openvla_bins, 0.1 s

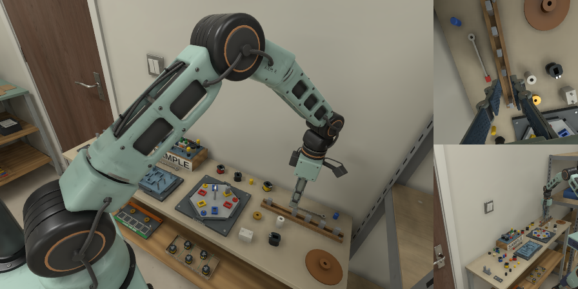R 253 175 729, -7 83 56, -45 47 -76, 22. Base. Camera 1467, 6 -82 -56

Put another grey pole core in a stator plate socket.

130 132 130 128 129 129 41 128 128 128
